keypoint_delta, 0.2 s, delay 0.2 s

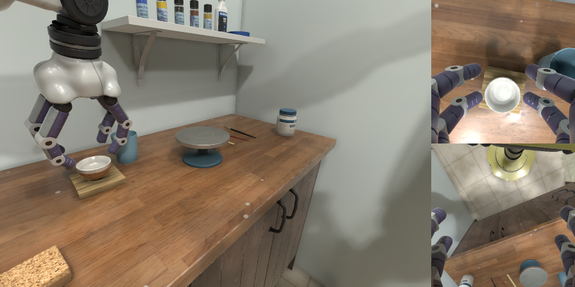R 342 -72 227, 0 100 0, -91 0 -41, 202, tips 29 -117 235, 29 116 235, -29 116 235, -29 -116 235. L -331 221 479, -24 96 18, 60 0 80, 79, tips 29 52 235, 29 -52 234, -29 -53 234, -29 53 234. Camera 317, 1 38 92, 100 -3 0

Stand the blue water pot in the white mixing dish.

R500500500500500500500500500i500500500m500500500 L518451542511493515477491533t500501500i500499500m500500500r500500500
